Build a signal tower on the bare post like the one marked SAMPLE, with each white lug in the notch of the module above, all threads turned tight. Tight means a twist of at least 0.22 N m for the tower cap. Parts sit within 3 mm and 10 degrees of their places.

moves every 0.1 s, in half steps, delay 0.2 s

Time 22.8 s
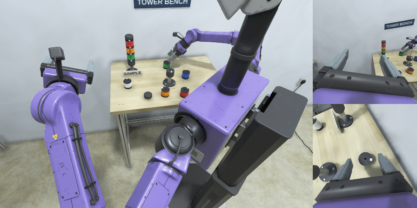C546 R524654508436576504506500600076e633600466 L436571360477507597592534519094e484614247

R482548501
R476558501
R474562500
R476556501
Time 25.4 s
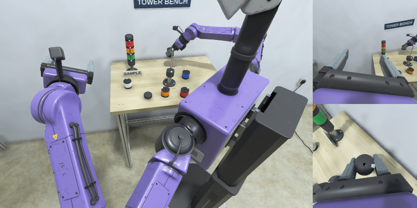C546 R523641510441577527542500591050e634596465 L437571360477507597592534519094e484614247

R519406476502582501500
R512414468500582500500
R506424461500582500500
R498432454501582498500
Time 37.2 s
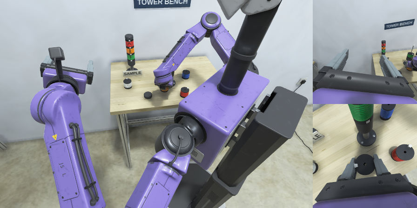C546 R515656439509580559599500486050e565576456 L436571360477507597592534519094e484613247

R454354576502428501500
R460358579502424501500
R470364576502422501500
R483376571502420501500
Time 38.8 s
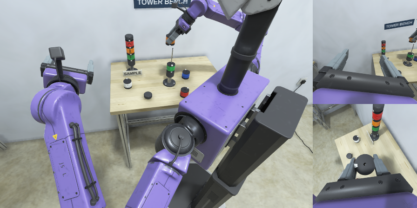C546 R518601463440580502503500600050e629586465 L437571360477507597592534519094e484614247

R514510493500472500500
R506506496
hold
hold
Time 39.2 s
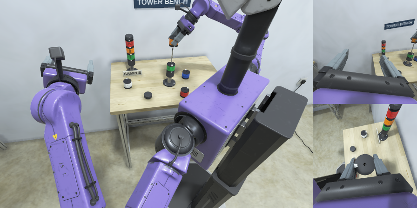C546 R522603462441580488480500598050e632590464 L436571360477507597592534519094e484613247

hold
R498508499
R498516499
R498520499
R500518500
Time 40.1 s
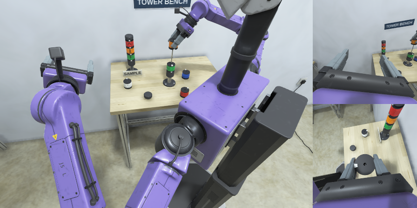C546 R522607462441580487478500598050e633592464 L436571360477507597592534519094e484613246

R501512498499500497500
hold
hold
hold
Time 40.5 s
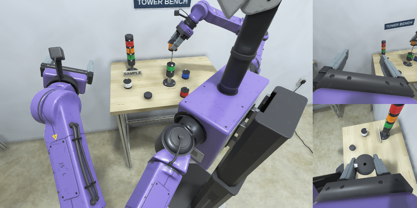C546 R521609462441580487479500598050e633593465 L436571360477507597592534519094e484613246

hold
R503518499
R503542499
R503576499
R503600499
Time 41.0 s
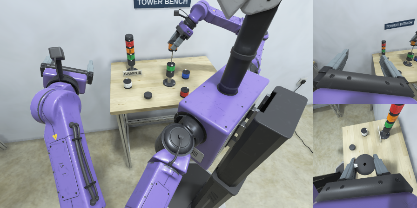C546 R521610462441580487479500598050e633593465 L436571360477507597592534519094e484613246

R503600499
R503586499
R501564498
R501544498
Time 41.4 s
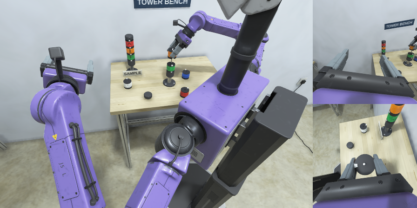C546 R521622462441580488479499598050e635597464 L436571360477507597592534519094e484613246

R501528498
R503518499
R503512499
hold
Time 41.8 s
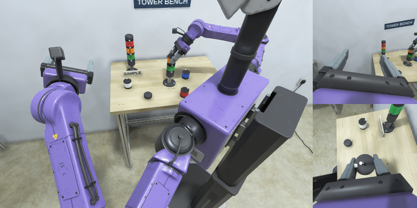C546 R521631462441580488479500598050e636600464 L436571360477507597592534519094e484613246

hold
hold
R502500501500500500500
hold
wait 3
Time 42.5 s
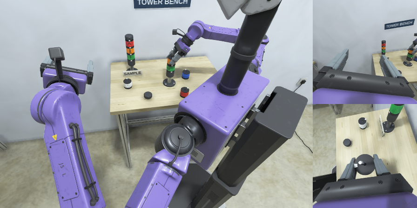C546 R521632462441580488479499598050e637600464 L436571360477507597592534519094e484614246

hold
hold
hold
R502500501500500500526
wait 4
R513500501498498499500
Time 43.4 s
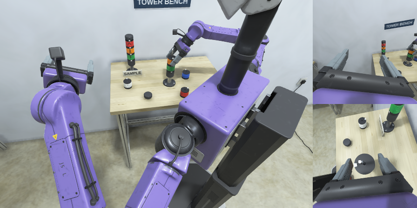C546 R522632462441580488479499598076e637601464 L437571360477507597592534519094e484613247

R533502505
R563504510498492499500
R594506514498486499500
R610510508500470500500
R612520491499450502500
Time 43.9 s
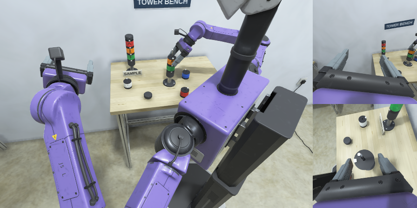C546 R526632463441580486477500597076e640603462 L436571360477507597592534519094e484613247

R591528471499432502500
R564536451498424499500
R536542435498420499500
R520546424499420497500
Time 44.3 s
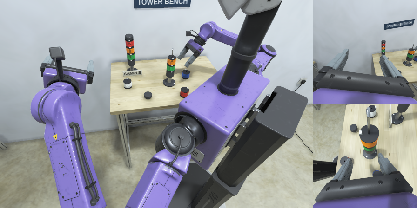C546 R542635462445579474457499590076e650614454 L437571360477507597592534519094e484614247

R508550416501418498500
R501554411501420498500
R499556415501424498500
R498556423500432500500
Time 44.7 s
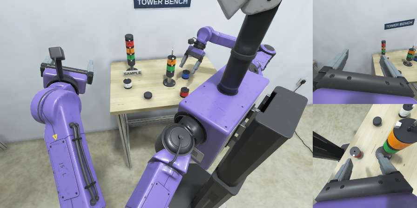C546 R547641452461580454423500564076e648612456 L436571360477507597592534519094e484613246

R500548444500446500500
R501538461498460499500
R502524481500476500500
R501514492
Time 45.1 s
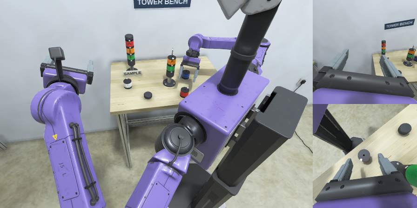C546 R547651438484580442404500527076e639605463 L436571360477507597592534519094e484613246

R502506496500494500500
R501502498
hold
hold
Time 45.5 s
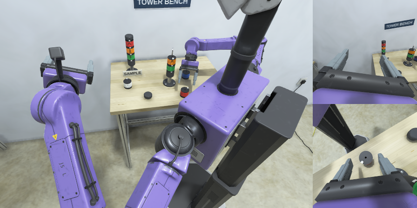C546 R547653437489580441402500519076e637604464 L436571360477507597592534519094e484613246

R500502500
R498512495
R498528490
R495548481
R495562476
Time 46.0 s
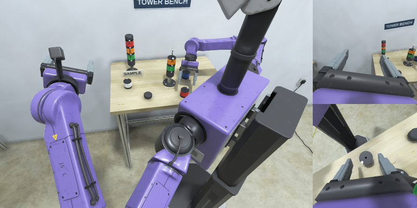C546 R547654436489580441402500519076e636604465 L436571360477507597592534519094e484613246

R496564474
R496558479
R496546483
R498532488
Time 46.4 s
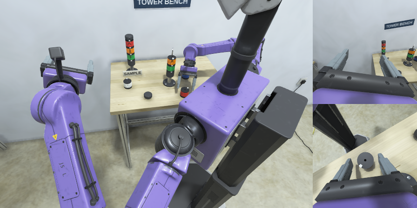C546 R546662433489580441402500518076e635604466 L436571360477507597592534519094e484613246

R499518493
hold
hold
hold
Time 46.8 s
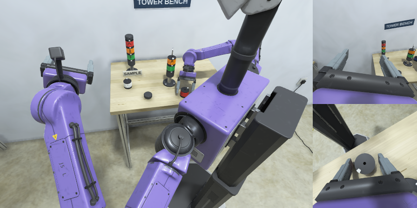C546 R546668431489580441402500519076e633604466 L436571360477507597592534519094e484613246

hold
R500500500500500500460
R500500500500500500460
R500500500500500500476
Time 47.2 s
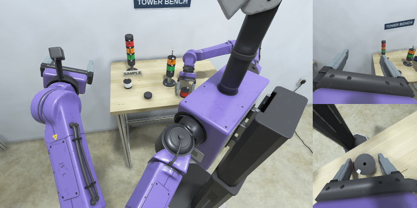C546 R546669431489580441402500519073e633604467 L436571360477507597592534519094e484613246

hold
R502490501500504500500
R503474503500510500500
R503450512500522500500
R500424522500534500500
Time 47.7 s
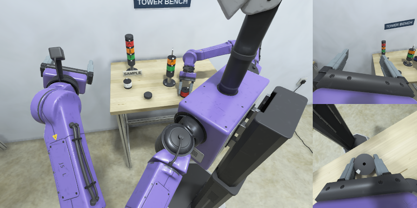C546 R546668431488580441402500520051e633604466 L436571360477507597592534519094e484613246

R495402533500550500500
R488386543500562500500
R484380548499572502500
R481378550499576502500
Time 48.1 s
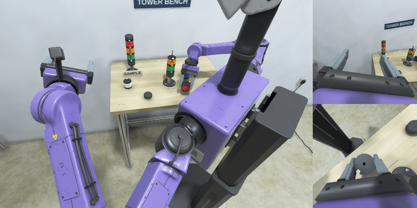C546 R545656434477580445408500539051e640607462 L436571360477507597592534519094e484613247

R479382550499578502500
R478386547500578500500
R477390543500580500500
R478394541500580500500
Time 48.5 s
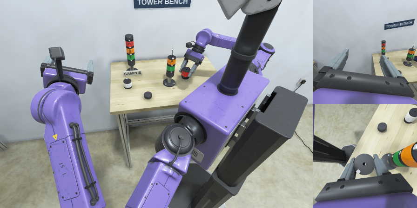C546 R542637442457580459431500572051e647611457 L437571360477507597592534519094e484613247

R480398537499580502500
R483404534499580502500
R484410532499580502500
R486418529499580502500
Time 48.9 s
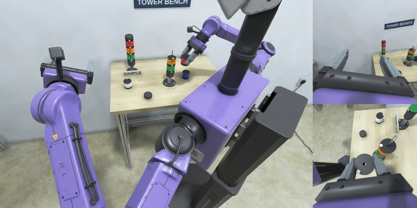C546 R539621449444580481468500595051e648610457 L436571360477507597592534519094e484613247

R487426525501578503500
R487436521501578503500
R490450518502576501500
R491468516500570500500
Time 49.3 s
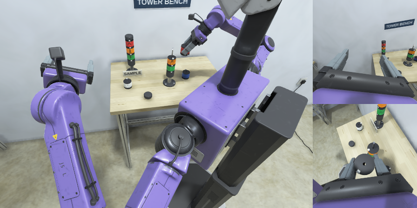C546 R537608453441580506511500599051e644603459 L436571360477507597592534519094e484613246

R493482512500556500500
R494494508499542502500
R498500506499526502500
hold
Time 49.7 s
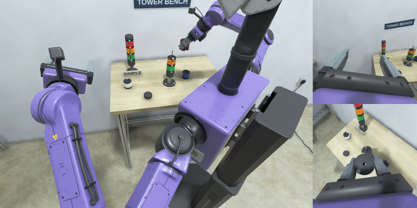C546 R536603456447580527545500589051e639594461 L436571360477507597592534519094e484613246

R502502501500506500500
R500500500
hold
hold
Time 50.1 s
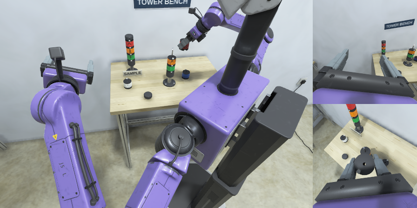C546 R535603456449580531553501585051e638591461 L436571360477507597592534519094e484613246

hold
R485500511e486498507
R467500521
R449502533
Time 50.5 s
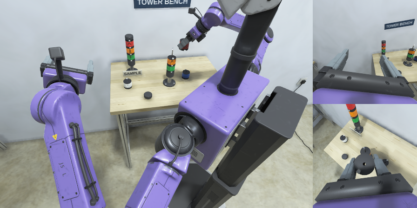C546 R535603456449580532553500585051e638591461 L436571360477507597592534519094e484613246

R438502539
R440506538
R450508531
R467510521
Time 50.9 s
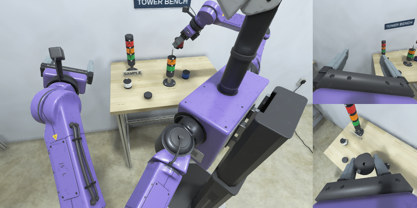C546 R528603461449580531553500585051e633588463 L436571360477507597592534519094e484614247

R482512512
R493512506
R497514501
R500514500
